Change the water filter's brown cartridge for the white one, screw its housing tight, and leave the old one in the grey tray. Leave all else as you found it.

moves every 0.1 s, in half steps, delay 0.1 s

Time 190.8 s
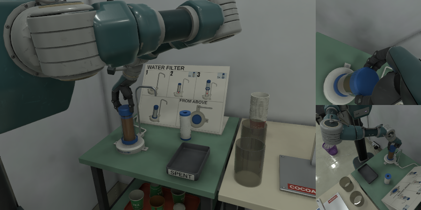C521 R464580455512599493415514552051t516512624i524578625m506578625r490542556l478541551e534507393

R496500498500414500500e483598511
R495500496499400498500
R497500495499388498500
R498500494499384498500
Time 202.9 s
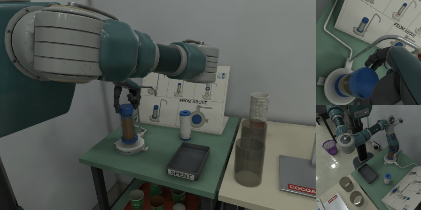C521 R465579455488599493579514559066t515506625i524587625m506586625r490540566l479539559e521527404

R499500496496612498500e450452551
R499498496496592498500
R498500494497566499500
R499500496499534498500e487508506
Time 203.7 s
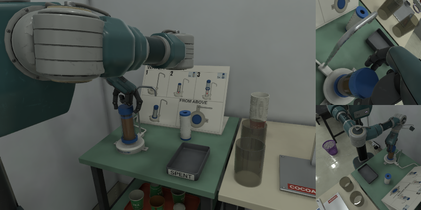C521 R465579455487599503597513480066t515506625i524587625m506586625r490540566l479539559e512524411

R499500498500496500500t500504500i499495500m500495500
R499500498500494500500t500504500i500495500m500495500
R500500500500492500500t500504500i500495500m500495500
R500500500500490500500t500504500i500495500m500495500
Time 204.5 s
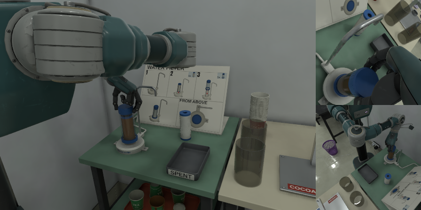C521 R465579455486599500599514495055t516509625i524579626m506579626r490540566l479539559e513522410

R496498505502406499500t502535492i499483497m500483495r500500497l501500497e535440481
R495498503502390499500r500500497l501500497
R495498503500384500500t503535491i498481496m500481494r500500497
R495498503500384500500r500500497l500500498
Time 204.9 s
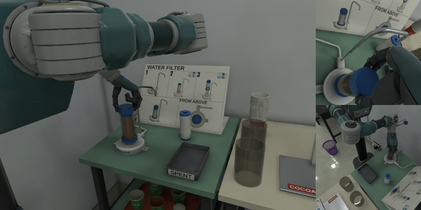C521 R465579455490599491574513566051t515513624i524578625m506578625r490540562l479539556e524510404

R494498502503382501500r500500497l500500498
R493498500503384501500
R493498500502392499500m500481495r500501497l500501498
R493498497500400500500
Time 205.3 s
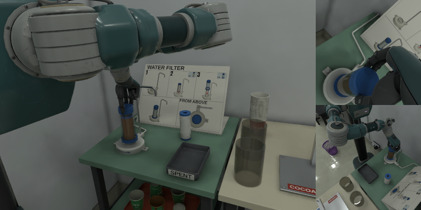C521 R465579456501599487497513599051t515513624i524578625m506578625r491540559l479539553e533506394

R493498497501410502500
R494498499501420502500r499501499l500501499
R496498498501424502500
R495500496501424502500
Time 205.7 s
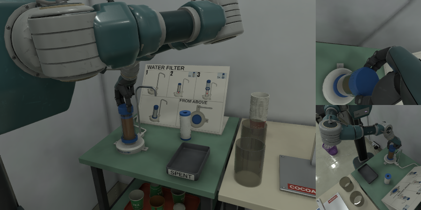C521 R464579456508599490437513577051t516513624i524578625m506578626r490541557l478541552e535504391

R495500496501424502500m500481494r500502499l500501499e500550500
R495500496500422500500e493586504
R498500497500412500500e480592516
R498500497500398500500
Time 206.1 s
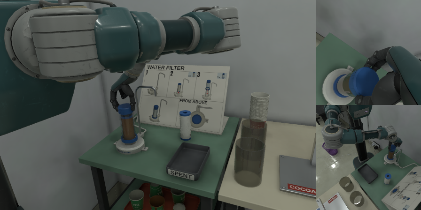C521 R464579455511599496405512530051t515513624i524578625m506578625r490543556l478542551e534518393

R497500495500388500500
R497500495500384500500
R499498496500382500500e442498556
R499496496499382498500
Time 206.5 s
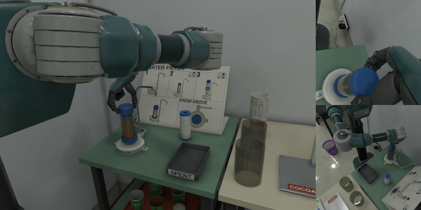C521 R464579455509599506414511450051t515512624i524578625m506578625r490543556l478542551e523522403

R499496496499382498500
R501496497499382498500e443480544
R503496498501382497500
R503496498499382496500e456468532
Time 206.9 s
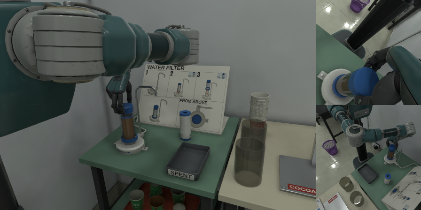C521 R464578454501599511473511404051t515512624i524578625m506578625r490543556l478542551e514519411

R503498501499396496500
R504498502501418497500
R503498501501448497500
R502498499501478497500
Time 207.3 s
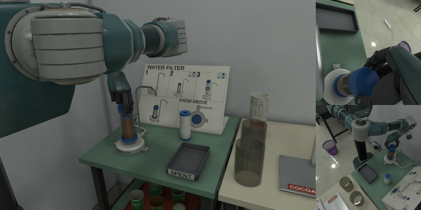C521 R465578455494599509551511414051t515512624i524578625m506578625r490543556l478542551e507514415

hold
R499498498500500500500
hold
hold
R497484499501508502500
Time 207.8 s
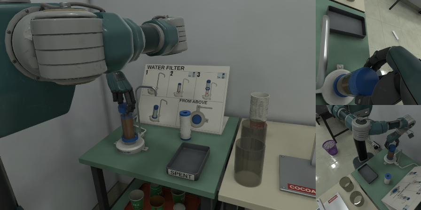C521 R465578454494599508555510417051t515512624i524578625m506578625r490543556l478542551e507513415

R496460498502522503500
R499434498501544502500e513474494
R499414498500568500500e515464494
R497406499500582500500
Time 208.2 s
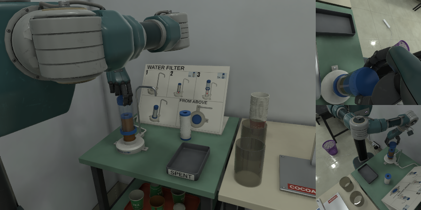C521 R465565455496599511526512404051t515512624i524578625m506578625r490543556l478542551e510508414

R497404499500586500500e524436482
R493416497500588500500e525440480
R482434495500588500500e529462475
R466468489501588502500e530486477
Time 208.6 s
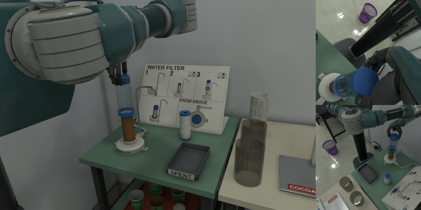C521 R464548454503599512470512405051t515512624i524578625m506578625r490543556l478542551e514499411

R449498486500588500500e532506476
R439518481500588500500
R436524480501588502500
R437524482501588502500
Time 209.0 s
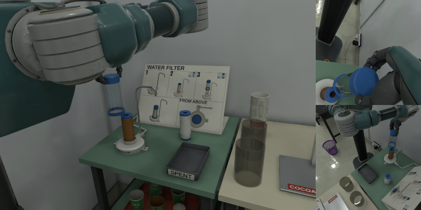C521 R452549451511599507414513451051t515512624i524578625m506578625r490543556l478542551e522499405

R439524481501586502500e520482479
R442530482501586502500e514464481
R448540484501588502500e503452486
R461552488501582502500
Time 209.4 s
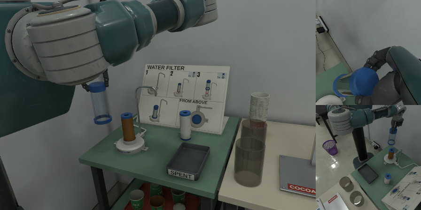C521 R441554447513599499401513505051t515513624i524578625m506578625r490543556l478542551e524495402

R476560492503572501500
R484564494503564501500e476470511
R489570495500562500500e488520518
R495578496500564500500e503584519
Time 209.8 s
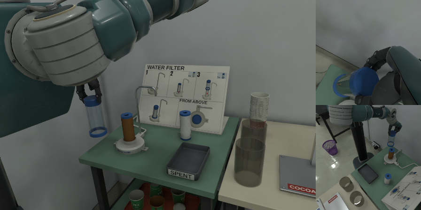C521 R437569445511599492421513560051t515512624i524578625m506578625r490543556l478542551e520487404

R496580498501562502500e508604516
R497570499503554501500
R494556499502540499500
R496540498502520499500
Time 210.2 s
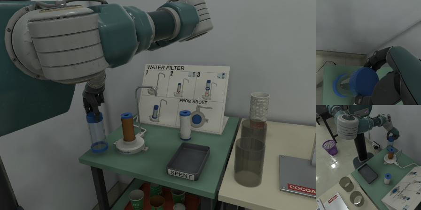C521 R436584445506599489451512586051t515512624i524578625m506578625r490543556l478542551e520506407

R499524498
R499512498
hold
hold
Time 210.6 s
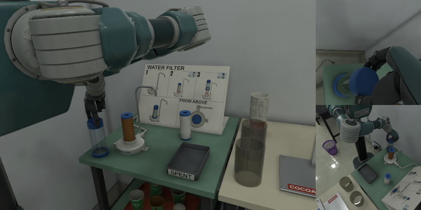C521 R436588445506599490453512587051t515512624i524578625m506578625r490543556l478542551e520509407

hold
Rt501522497i498489499m500488497
R497496499t500504500i500498500m500498500
Rt500499500i500501500m500501500
R499496498t500499500i500501500m500501500
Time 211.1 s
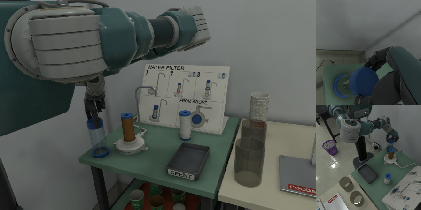C521 R436588445506599490453512587053t515511624i524579625m506579626r490543556l478542551e520509407

R499496498t500499500i500502500m500502500
R500492500t500498500i500502500m500502500
R500474500t500494500i500507500m500507500r500498502l500499502
R502454499498504501500t500492500i500510500m500510500r500499504l500499503e504464495
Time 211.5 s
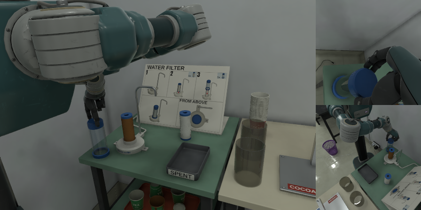C521 R436585445506599490453512587061t515507624i524583626m506583626r490543556l478541551e520507407

R516432502497516509500t500495500r500497504l501498506e523456477
R533420502495530518500m500504499r500499505l501499504
R550422502495540528500t500501500r500500504l500500502
R557436502495548532500r500500504l500500502
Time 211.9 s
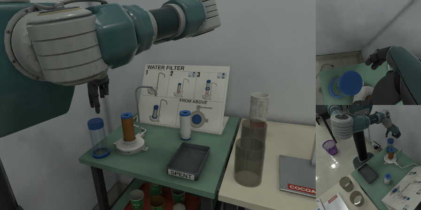C521 R442569446491599487470509595073t515503624i524591625m506591625r490541562l478540556e529500398

R559464501497552536500r500500502
R558494500500552536500r500500502e559546419
R558524500504552534500r500500502l501500501
R557542498508552533500
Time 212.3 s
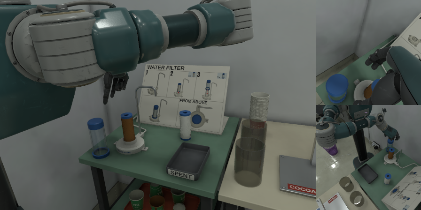C521 R455566447462592497507506600073t515503624i524591625m506591625r490541565l478540558e542509381

R555550496511552534500l500500501
R554554495514552532500
R553556496517552529500e503604401
R550554495519550528500e490598403
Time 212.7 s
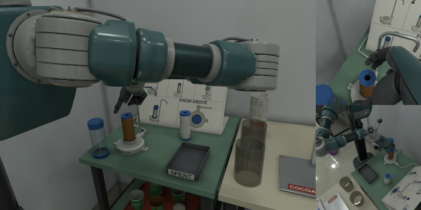C521 R467577447445579525543502590073t515503624i524591625m506591625r490541566l478540559e546532361

R543548495517544522500e482586416
R531538496516534516500e479568437
R516520499510520508500
hold
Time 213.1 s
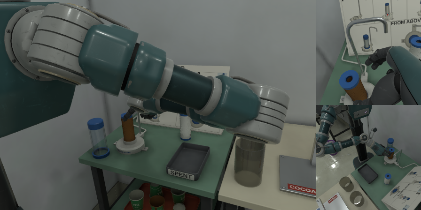C521 R474584447444568547564500577073t515503624i524591625m506591625r490541566l478540559e543546347

hold
R496500501500500500500
R494502502t500503500i499497500m500497500
R485512510t500505500i499495500m500495500
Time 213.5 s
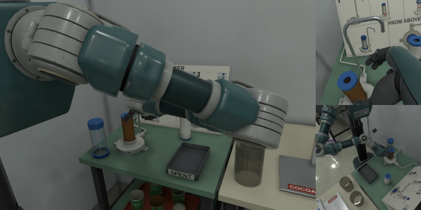C521 R474584448444568547565500576071t515504624i524590625m506590625r490541566l478540559e543547348

R477526520t500505500m500495500
R472532526t500505500i500495500m500495500
R471534525t500505500i500498500m500498500
R471530522t500515499i500493500m500493499r500500498l501500499e481524525
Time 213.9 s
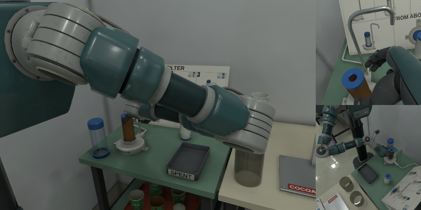C521 R469591453444568547565500576059t515510624i523584625m506584625r490541566l478540559e538553353

R475526517t500503500i500498500m500498500r500499500l501499500e484518523
R485514510t500496500i501500500m500500501l500499501
Ri500502500r500500501l500500501
hold
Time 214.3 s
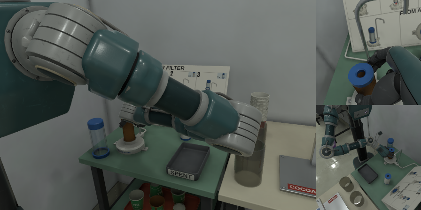C521 R466595455444568547565500576054t515513624i524582625m506582625r490540566l479539559e536556356

hold
Rt500504500i500497500m500497500
Rt500506500i500495500m500494500
Ri500495500
Rt500504500i500495500m500494500
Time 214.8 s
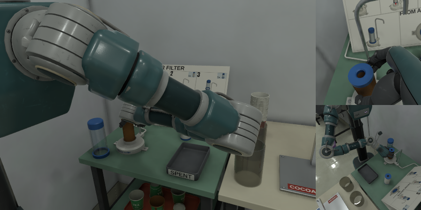C521 R466594455444568547565500576051t515514624i523580626m506580626r490540566l479539559e536556356

Rt500504500i500495500m500494500
Rt500504500i500495500m500494500
Rt500499500i500495500m500494500
Ri500495500m500500499
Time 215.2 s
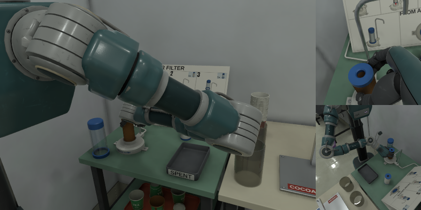C521 R466594455444568547565500576041t515517624i523573626m506573626r490540566l479539559e536556356

Rt500505500i500499500m500498499
Rt500513498i500498499m500496498r500500497l500500498
Rt501517497i499495499m500493498
Ri499494498m500492497r500500497l501500497
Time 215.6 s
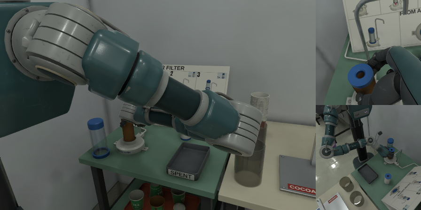C521 R466594455444568547565500576040t515518625i524572626m506572625r490540566l479539559e536556356

R497496499t501515497i499492498m500491497r500500497
R497478499r500500497l501501498
R500458500m500491498r500500497l500500498
R510448493502502499500
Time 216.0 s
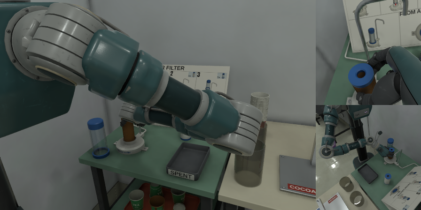C521 R466593455444568547565500576038t515519624i523572625m506571625r490540562l479540556e536555357

R527450482500504500500r500500497l500500498e525466480
R551470465500508500500e530464451
R571496452500512500500r500501498l500501498e527468419
R580510443500512500500e522470403
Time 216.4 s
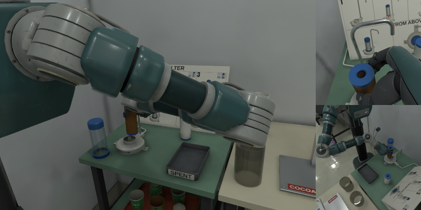C521 R475583450447568550568500573038t515519624i523572625m506571625r490540558l479540553e542547347

R581512445500512500500e516468402
R580512446500512500500r499501499l500501499e511464406
R581512445500512500500e504458410
R581512445500512500500
